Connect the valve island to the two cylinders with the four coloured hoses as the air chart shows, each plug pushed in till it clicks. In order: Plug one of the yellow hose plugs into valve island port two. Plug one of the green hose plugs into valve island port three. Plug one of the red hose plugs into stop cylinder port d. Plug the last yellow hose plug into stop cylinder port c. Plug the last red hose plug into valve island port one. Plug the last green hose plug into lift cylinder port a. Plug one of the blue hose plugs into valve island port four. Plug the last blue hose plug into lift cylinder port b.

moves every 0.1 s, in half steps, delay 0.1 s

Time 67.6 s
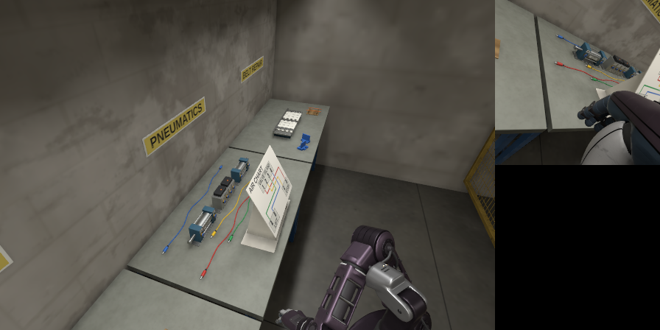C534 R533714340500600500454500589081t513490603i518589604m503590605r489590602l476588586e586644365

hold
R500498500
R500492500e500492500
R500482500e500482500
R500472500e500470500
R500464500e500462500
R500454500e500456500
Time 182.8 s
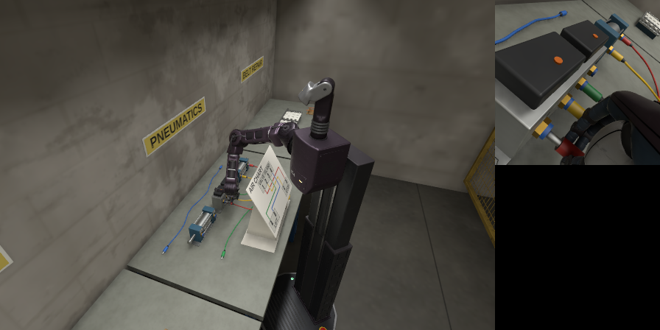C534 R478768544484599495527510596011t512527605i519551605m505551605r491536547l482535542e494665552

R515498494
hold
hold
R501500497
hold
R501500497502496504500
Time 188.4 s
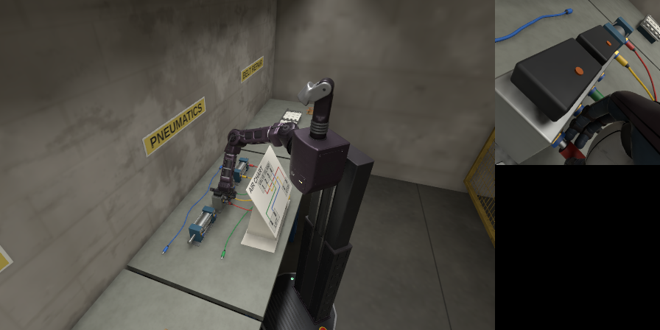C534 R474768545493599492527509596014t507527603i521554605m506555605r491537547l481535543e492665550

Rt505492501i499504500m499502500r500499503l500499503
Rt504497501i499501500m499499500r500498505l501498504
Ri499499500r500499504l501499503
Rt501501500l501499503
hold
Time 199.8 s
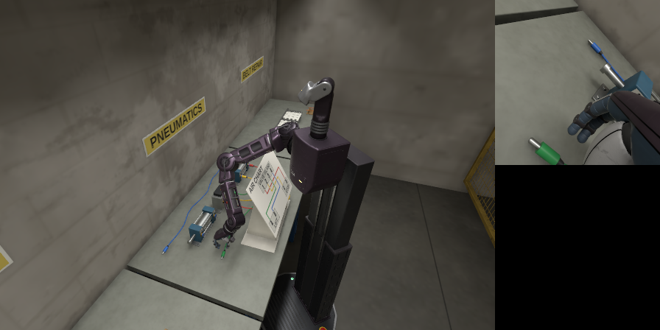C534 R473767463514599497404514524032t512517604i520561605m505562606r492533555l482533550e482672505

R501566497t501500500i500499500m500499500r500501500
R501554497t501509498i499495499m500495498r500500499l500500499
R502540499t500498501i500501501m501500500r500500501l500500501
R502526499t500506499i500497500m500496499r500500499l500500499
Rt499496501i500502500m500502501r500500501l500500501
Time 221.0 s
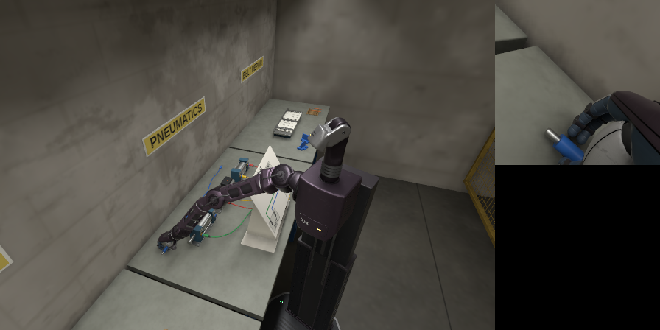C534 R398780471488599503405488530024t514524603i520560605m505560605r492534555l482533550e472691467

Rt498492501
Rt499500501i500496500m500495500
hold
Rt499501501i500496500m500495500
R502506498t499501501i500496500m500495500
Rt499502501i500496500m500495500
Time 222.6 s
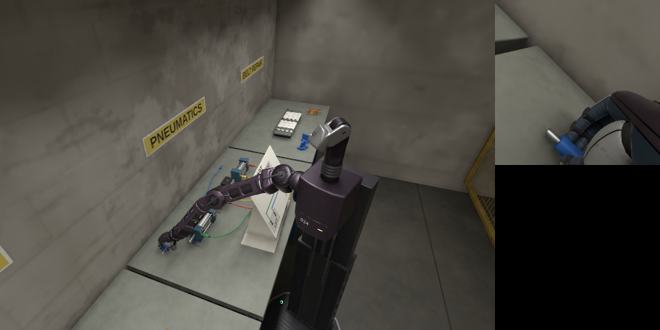C534 R398780471489599503405488530011t513527604i520551605m505550605r492534553l482533548e472691467

R502458500r500500498l500500498
R504454498
R504468498i499494498r500500498l500500498
R504488498
Rr500500498l500501498
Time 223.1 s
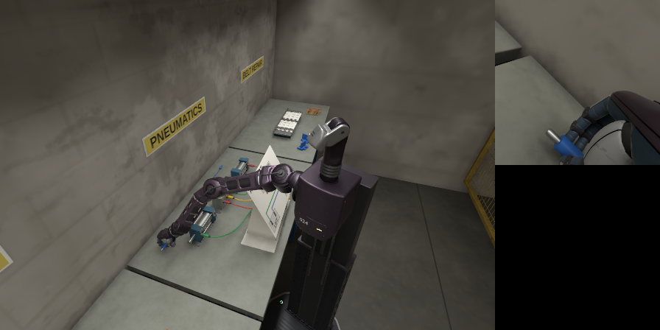C534 R398773471488599504405488530011t513527604i520551605m505550605r492534550l482533545e470683473

hold
R504494500
R506472500498500502500e494472520
R508444503494500504500r500501499l500501499e495446544
R516410505488498505500
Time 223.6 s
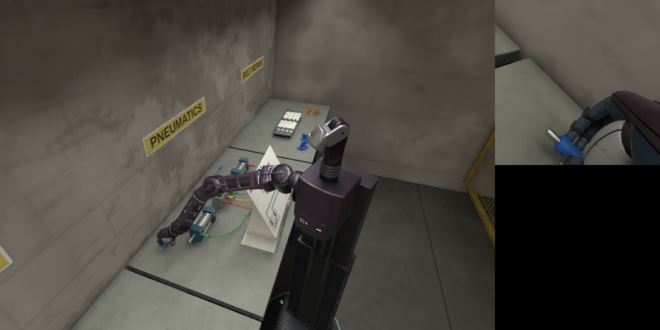C534 R398771471488599503405487530011t513527604i520551605m505550605r492534548l482534544e469681474

R521388508481496509500
R527372508477496510500
R529370508475496512500r499501499
R529370508473496512500
R529374508473496514500
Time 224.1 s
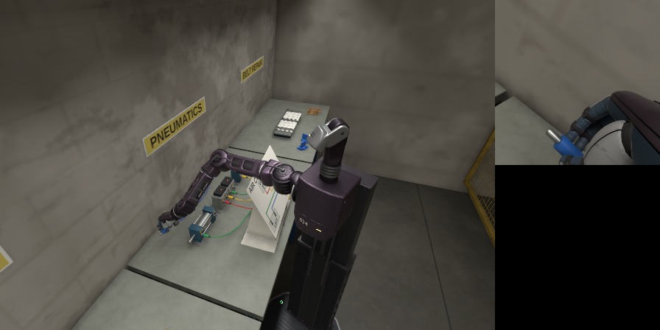C534 R403744472480597488406485530011t513527604i520551605m505550605r492535547l482535543e476663497

R529372508473496514500
R529372508473494514500
R528370506473494514500e577472562
R528372506473496514500e572478552
R526374504473496514500
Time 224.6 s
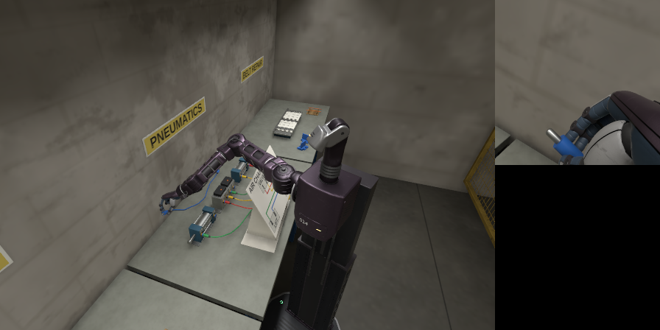C534 R409714474470589467407480530011t513527604i520551605m505550605r491535547l482535543e494655516

R526374504473496512500
R524374502473496512500
R522372502473498512500t500514496r500501500
R520372500473498514500
R518378499475500512500
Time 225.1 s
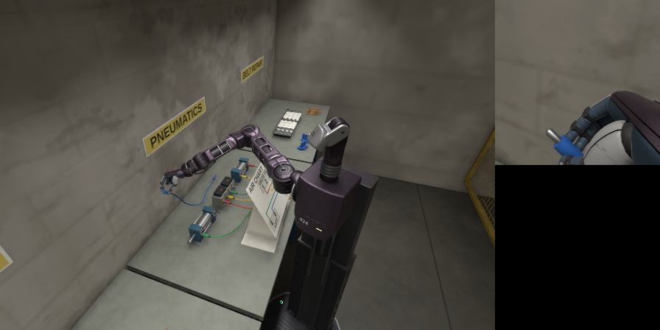C534 R414685475463577448408478533011t513527604i520551605m505550605r491536547l482535543e509647524

R514394497479500510500e532474506
R510418495485500507500
R506452494492500505500
R502478494496500502500
R500496496
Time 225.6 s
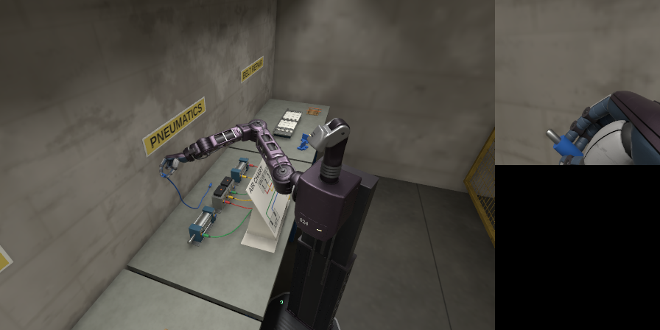C534 R417665474458567439410476536011t512527604i520551605m505550605r491536547l482535543e516641525

hold
hold
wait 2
R500500494
hold
R500500494
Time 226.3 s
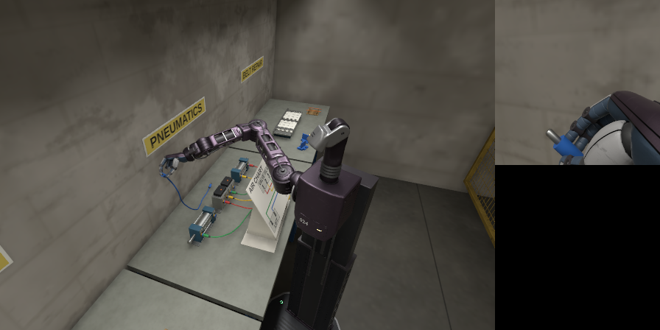C534 R417664474458567438410476536011t512527604i520551605m505550605r491536547l482535543e516641525

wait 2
R502496496
R500484496e498486500
R500466496e498468500
R500448496e498452500
R502440496e500442498
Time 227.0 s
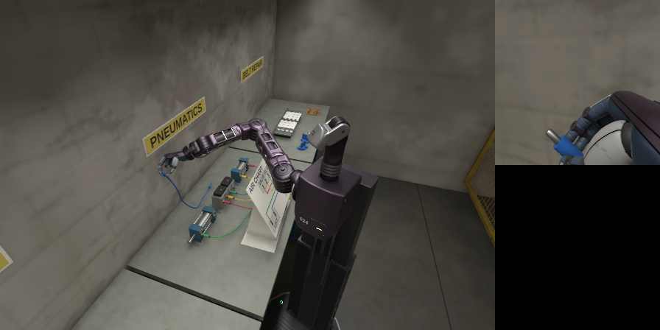C534 R417662474458566438410476536011t512527604i520551605m505550605r491536547l482535543e515639525

R502444496e500448498
R502454496e500456500
R500458496e498458500
R500458496e498456500
R500468496e498462500
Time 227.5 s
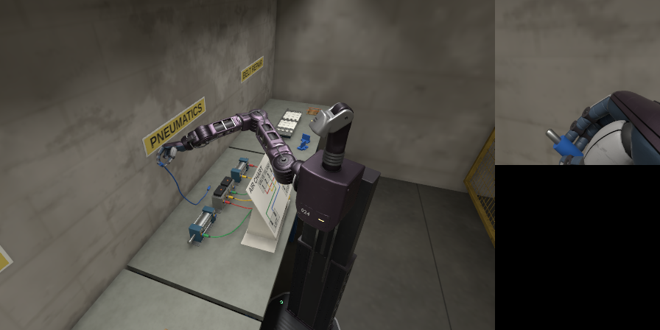C534 R417650474458567438410476536011t512527604i520551605m505550605r491536547l482535543e516627525

Re498478502
hold
hold
hold
hold
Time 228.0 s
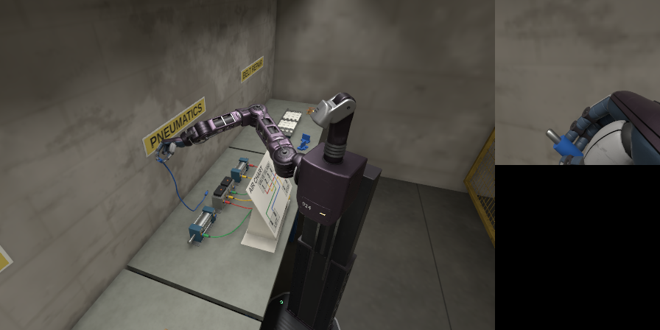C534 R417646474458567438410476536011t512527604i520551605m505550605r491536547l482535543e515622525

hold
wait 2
R502474496496502502500
R504448494492502503500
R505414492487504507500
R505396488485504507500
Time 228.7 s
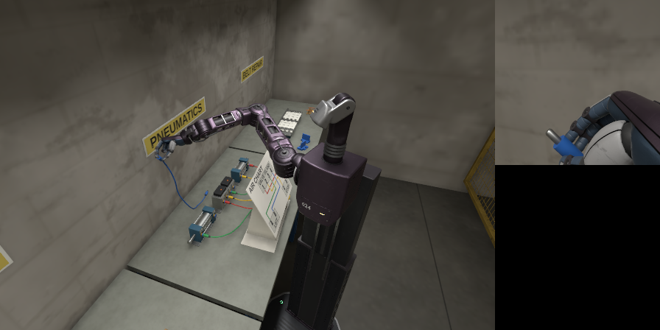C534 R417642474457565437410476537011t512527604i520551605m505550605r491536547l482535543e516621525

R501382484483506507500t502515495m500492496
R498380480485508507500
R492380475488512505500
R486382471488512503500
R482382469490514501500
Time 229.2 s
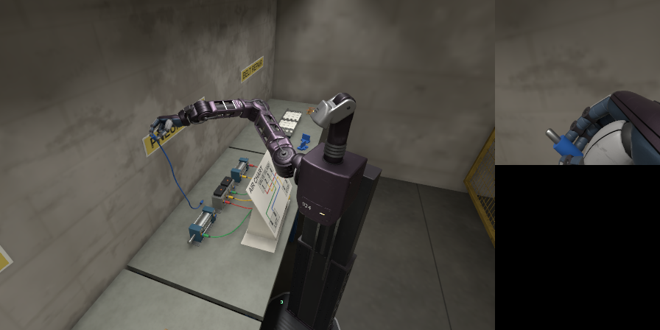C534 R417615471450555433414477545011t513527604i520551605m505550605r491536547l482535543e515615523

R481384464492514499500
R481386460494516498500
R483386455494514496500
R492388451494510494500
R506388446495502492500
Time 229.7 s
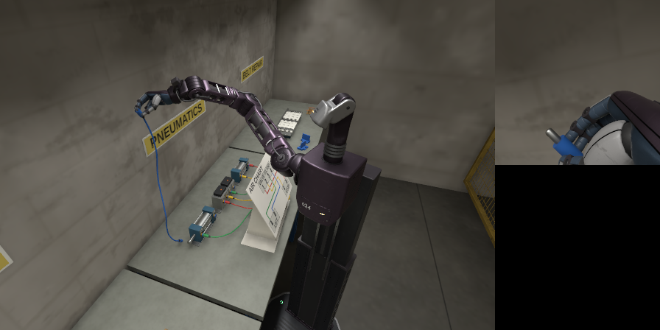C534 R412589463444552436419482556011t513527604i520551605m505550605r491536547l482535543e504604513

R530396444491490489500
R552408446487480489500
R576432450483472489500
R588458451481470488500
R594492447481474492500
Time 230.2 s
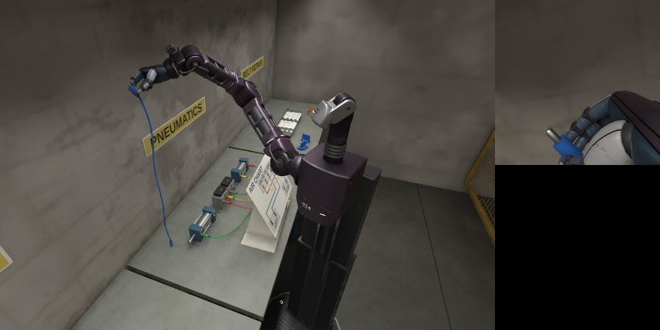C534 R419567451454551428414494550011t513527604i520551605m505550605r491536547l482535543e503589502

R595522441480480494500
R587550435484490501500
R580568432488498503500
R575580434491506507500
R573582441493506508500
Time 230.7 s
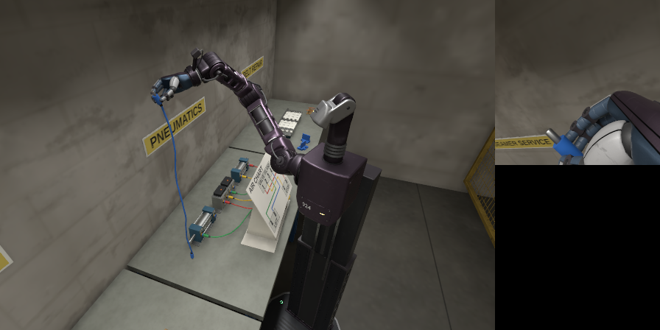C534 R440572437465541416408502539011t513527604i520551605m505550605r491536547l482535543e508594509

R566570455496506506500
R553554468
R531530482
R513514491500500500500
hold
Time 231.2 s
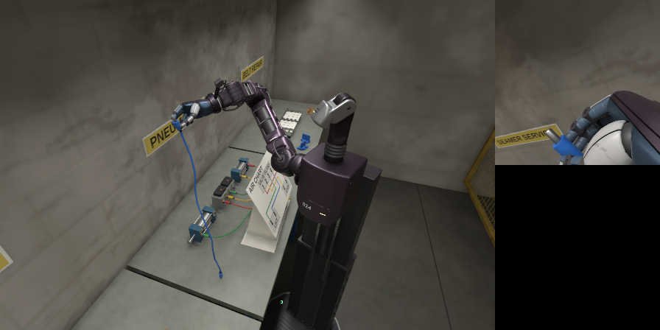C534 R453586428460536416410500543011t513527604i520551605m505550605r491536547l482535543e513596513

hold
hold
R504522504502500496500
R505548514505502492500
R502580530509504485500
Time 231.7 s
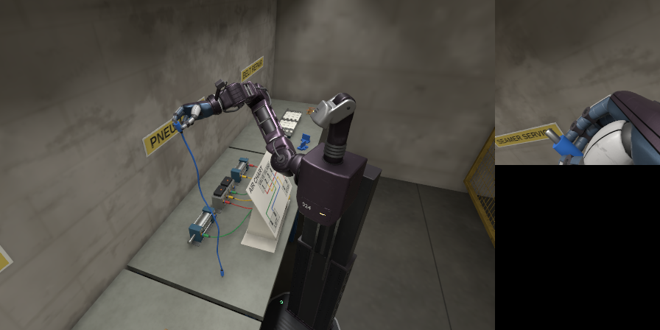C534 R453587428460537416410500543011t513527604i520551605m505550605r491536547l482535543e513597514

R497600542512506475500
R494612548517506467500
R490614547519506463500
R490614547519506463500t500515495m500493497
R488616545521506464500
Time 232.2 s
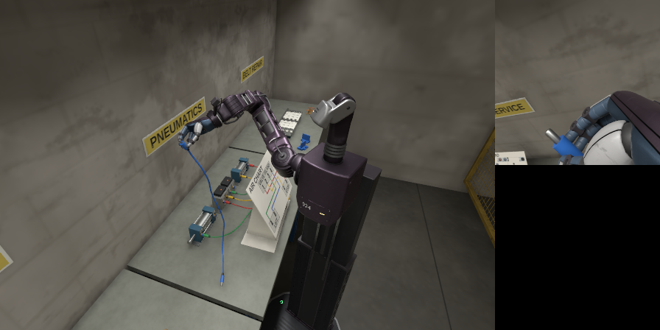C534 R452610438466552422413513547011t513527604i520551605m505550605r491536547l482535543e514606520

R491616543521506466500
R491618541523506468500
R493618540522508470500
R495618538522508474500
R497620534520508475500
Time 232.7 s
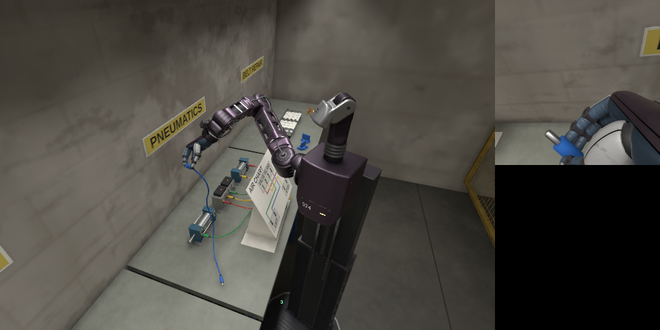C534 R450639450479571432421528554011t512527604i520550605m506550605r491536547l482535543e516610522

R500620532520508479500
R501620532521508482500
R503622532521510484500
R507622533521510484500
R510620531521510486500t502515495
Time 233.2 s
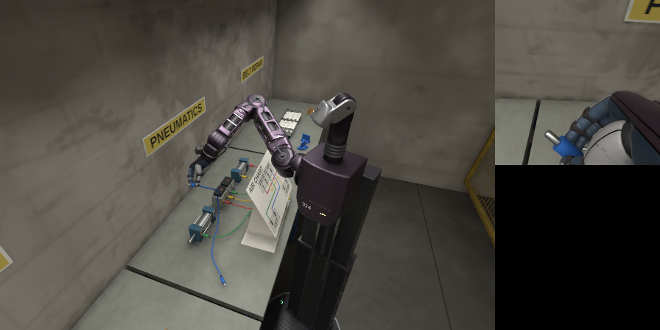C534 R450668459488583446430532564011t512527604i520550605m506550605r491536547l482535543e512610520

R514620531521512488500
R515620533521512492500
R519620536521514492500
R521616536521514494500
R520598532516514495500
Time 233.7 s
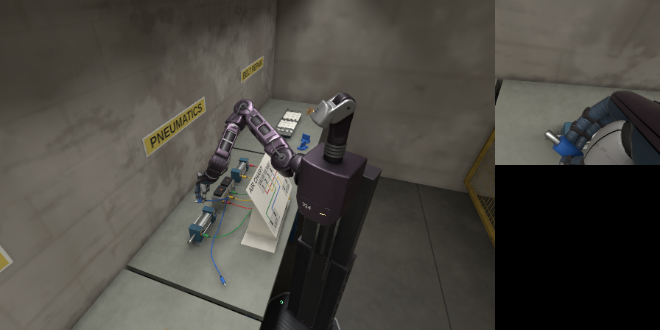C534 R453696468492591460439527575011t512527604i520550605m506550605r491536547l482535543e501615517

R516576525514512497500
R511542515
hold
Rt503515495m498491496
hold
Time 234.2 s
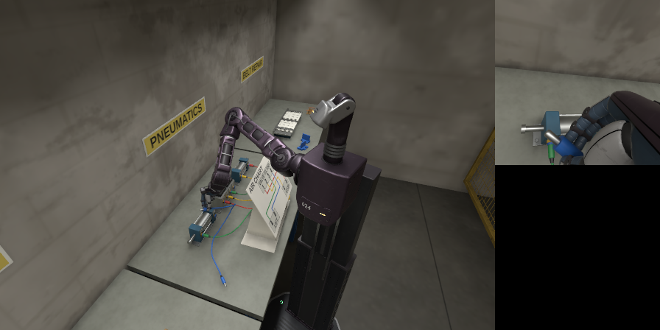C534 R456712473492595469446522581011t512527604i520550605m506550605r491536547l482535543e494622514

hold
hold
Rm500493497
R498500498500502500500
hold
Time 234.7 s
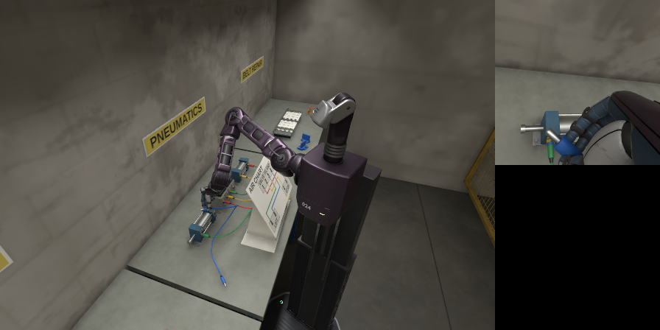C534 R457712473492595469446522581011t513527604i520551605m504550605r491536547l482535543e494622514

R500498498
hold
hold
hold
B499499498
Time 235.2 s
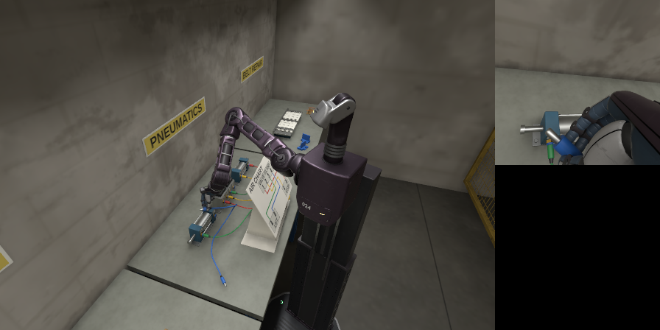C534 R456712474492595469446522582011t513527604i520551605m505550605r491536547l482535543e494622514

B497496488
B493491472
B489485455
Rt500515495 B485481442
B482478433
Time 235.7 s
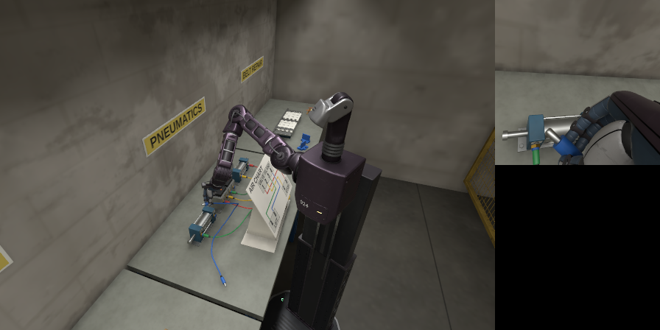C534 R458712485490595471452521585011t513527604i520551605m505550605r491536547l482535543e498622524

B480476427
B481476428
B482479433
B484481440
B488485454
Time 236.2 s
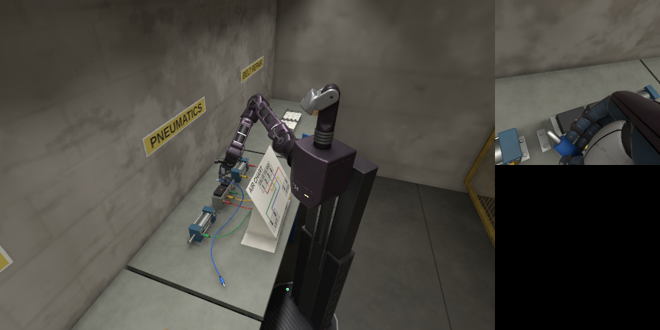C534 R472712530483595473475522594011t512527604i520551605m505550605r491536547l482535543e520622556

B493490470
B497496487
R495500491
hold
hold
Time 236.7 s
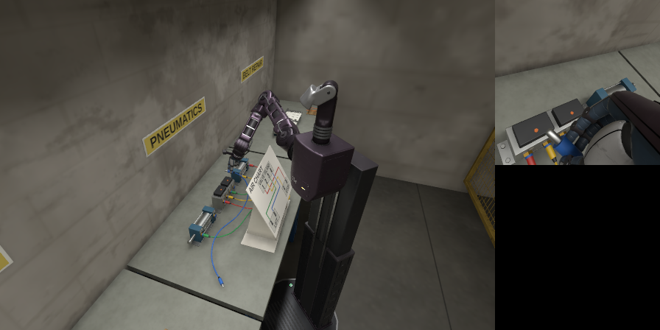C534 R480712546480595475484522596011t512527604i520551605m505550605r491536547l482535543e530622567

hold
hold
hold
hold
hold
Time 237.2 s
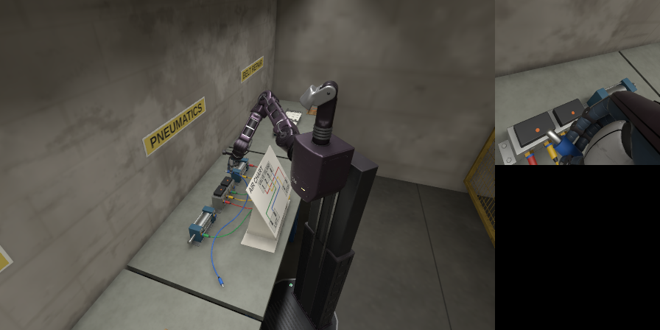C534 R480712546480595475484522596011t512527604i520551605m505550605r491536547l482535543e530622567

R508522504503504497500
R517548513507508495500
R529580528510516492500
R534596537511520490500
R538606548511526488500
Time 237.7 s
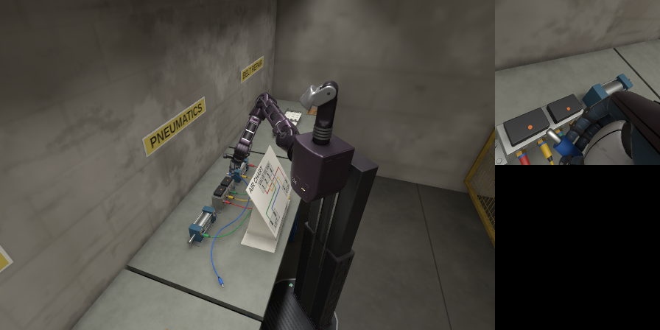C534 R483720548481596479489519598011t512527604i520551605m505550605r491536547l482535543e527625567

R536604555510526486500
R534602562510528486500
R530600568507528485500
R526600569503530484500
R522598569501528485500
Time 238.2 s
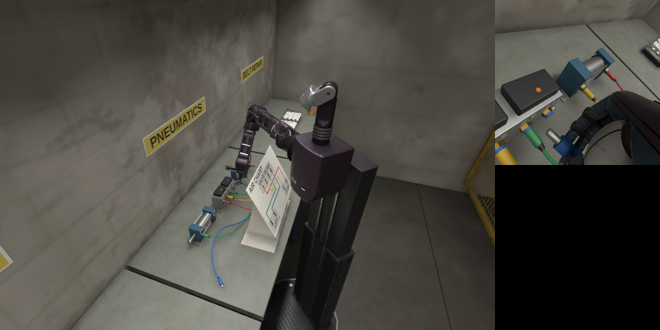C534 R491745562489599489512512599011t512527604i520551605m505550605r491536547l482535543e516639563

R517604562501526485500
R511602549500522487500
R498570530499514492500
R489530517
R489502506
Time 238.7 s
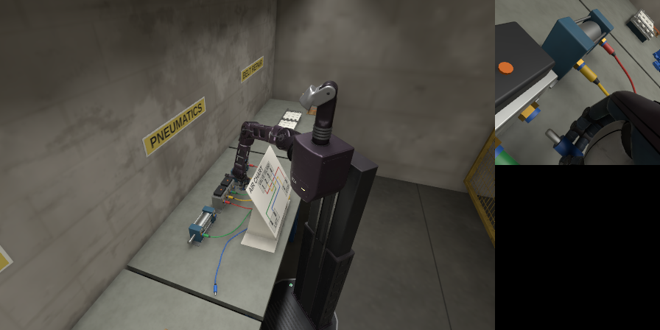C534 R495768576498599490532510594011t512527604i520551605m505550605r491536547l482535543e509658556

R496498499
hold
hold
R496498499503500501500
R492498503503498503500
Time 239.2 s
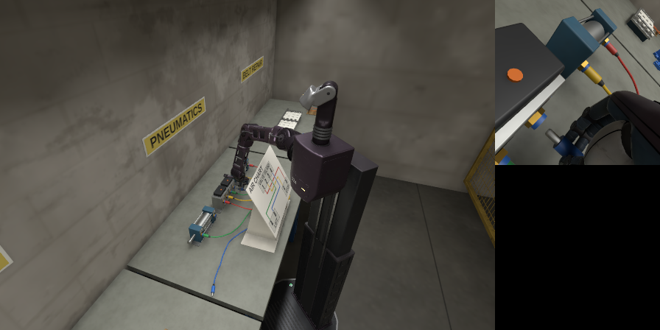C534 R493768577498599490532510594011t512527604i520551605m505550605r491536547l482535543e508659556

R491498503
R491498503
R490498501501500502500
R490498501
R490500501
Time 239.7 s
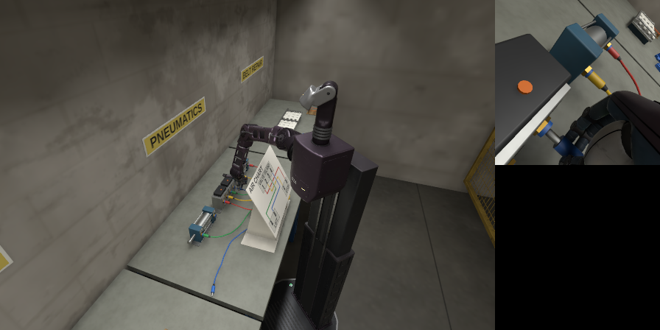C534 R491768578496600491531509595011t512527604i520551605m505550605r491536547l482535543e508659555

R492500501
hold
hold
R497498499
hold
hold
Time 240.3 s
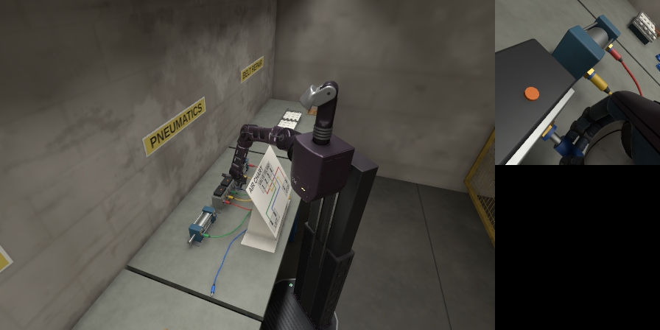C534 R490768578496600491531509595011t512527604i519551605m505550605r491536547l482535543e508660555

R491498499t503526489i498488496m500487494r500500501
R487498500t506538478i497481492m499480489l500500501
R483498500t507542473i497479490m499478487
R478498499t508542472i497478489m498477486l501500500
R478500497r500500499l500500499
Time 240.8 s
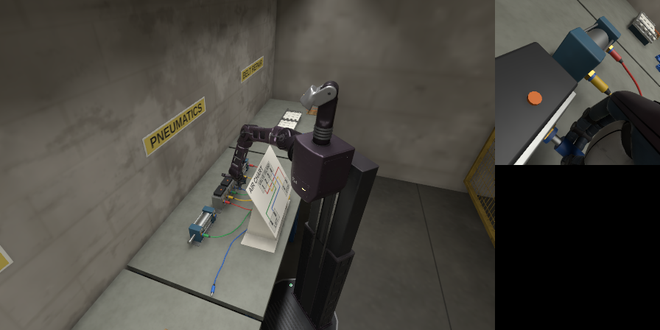C534 R489768579496600492531509595009t511528604i519550605m506550605r491536548l481535544e507660555

R478500497
R474500498
R470500498
R468500499
R463500498
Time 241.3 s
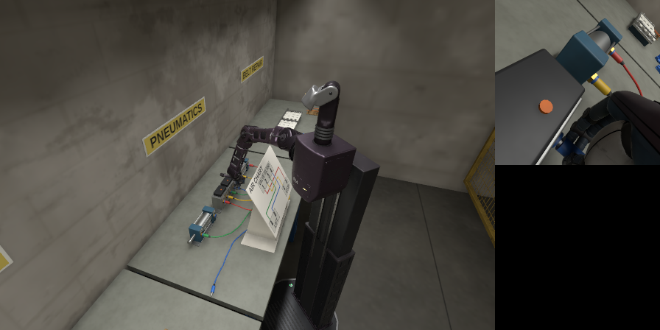C534 R488768579497600492532509594009t510529604i519550605m505550606r491536547l481535543e507661554

R465500497
R463500498
R465500497
hold
hold
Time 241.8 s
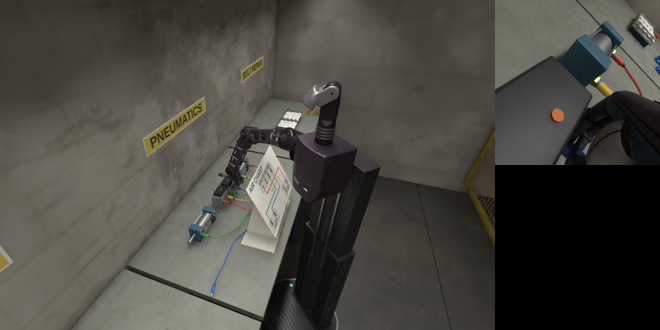C534 R486768580498600492532508594009t507529603i519551605m505550606r491536547l481535543e506662553

hold
R479500495
R492500494
R502502495
R511502494
R509500495
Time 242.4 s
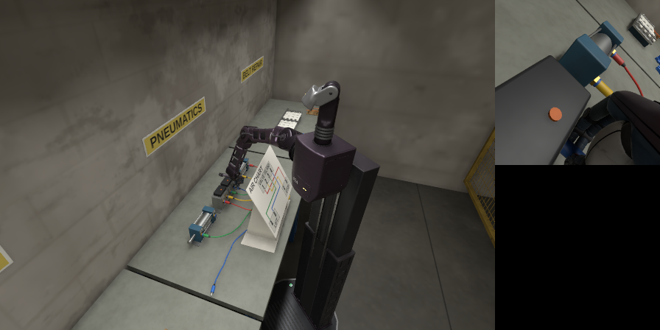C534 R486768579497600492532509594009t508529603i519551605m505550606r491536547l481535543e506661554

R506502494
hold
hold
hold
Rt504524490i498488495m499488494
Rt499500500i499500500m500499500
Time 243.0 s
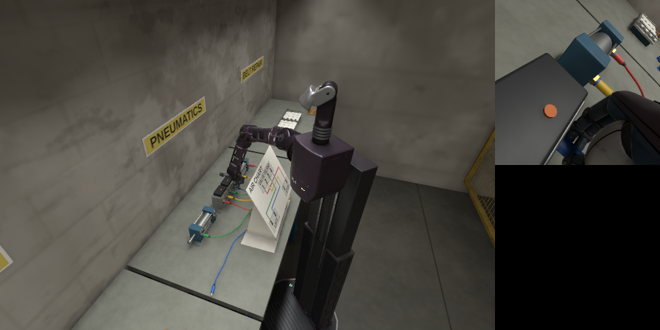C534 R487768579496600492531509595009t510529604i520551605m506550606r491536547l481535543e507660555

Rt500498500i500502500m500502500
Rt500496500i500504500m500504500
R505500496t501493499i500508499m500507499r500500501l500500501
Rt502493500i500508500m500507499r500497503l501498503
Rt502496500i500502500m500504499r500498505l501499503
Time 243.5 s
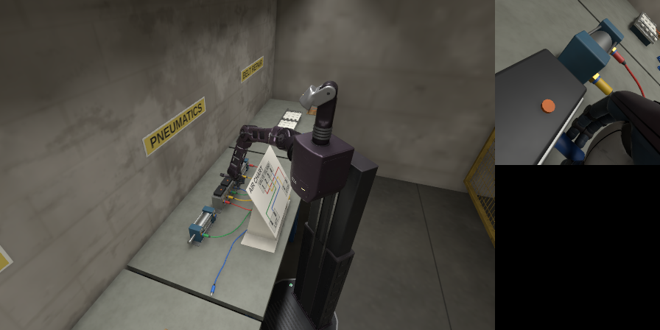C534 R487768579496600491531509595021t511523604i520557605m506556605r491536547l481535543e507660555

Rm500501500r500499503l501498505
Rt501501500m500499500r500500502
Rr500500502l500499503
hold
Rr500500502l500500501
Rr500500502l501500501
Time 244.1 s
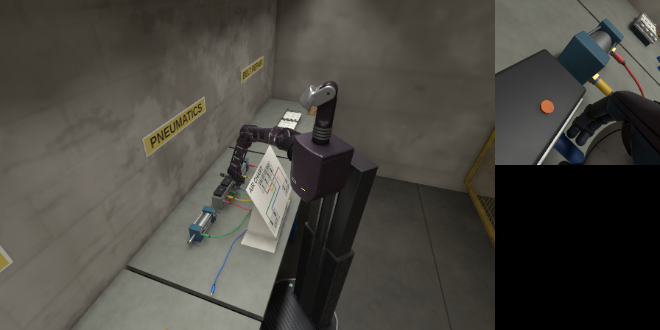C534 R487768579496600491531509595024t513521604i520557605m506558605r492533554l482532549e507660555

hold
Rr500500502
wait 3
R505478496t500496500i500504500m500504500
R511454494
R514422491500494500500
R516402484500488500500
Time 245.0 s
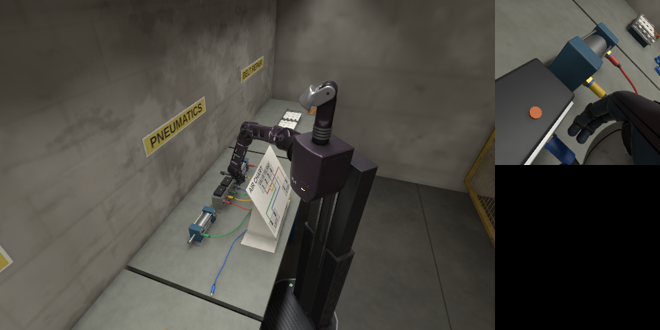C534 R488763579496600492531509595031t512518604i520561605m506561605r492533556l482532550e508657556

R509386471500480500500
R501382460498476501500
R486390448494476502500e552424528
R476398443491478503500
R477414451483478506500
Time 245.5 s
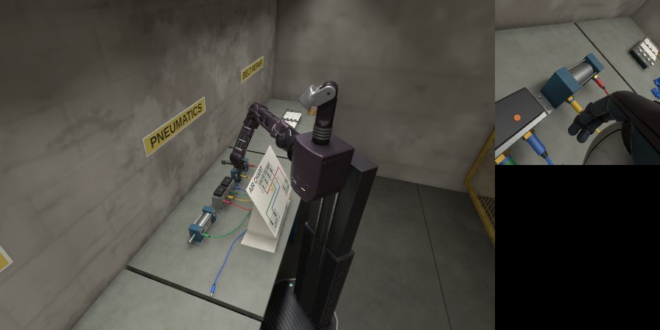C534 R488738571496599490515511598032t512517604i520561605m506562605r492533556l482532550e518636564

R480424467478474510500
R485438480476472515500
R486450484474472517500
R486464479475472519500
R483474470478474522500
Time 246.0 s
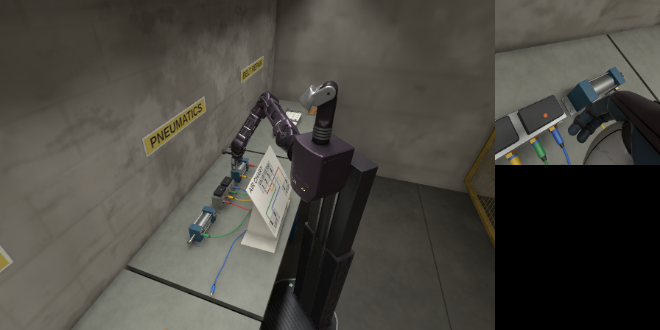C534 R484722564491595471493528596032t512517604i520561605m506562605r492533556l482532550e530623567

R478486444481476526500
R472496419486478528500
R465508400492482526500
R460516391500484523500
R455524389504488518500
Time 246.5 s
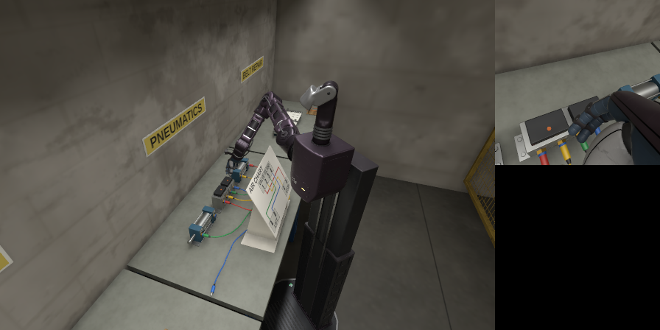C534 R477720548478588458469534589032t512517604i520561605m506562605r492533556l482532550e534624568

R451530390509488514500
R447534391513488508500
R444538394518486502500
R439540398520484497500
R439542405521482493500
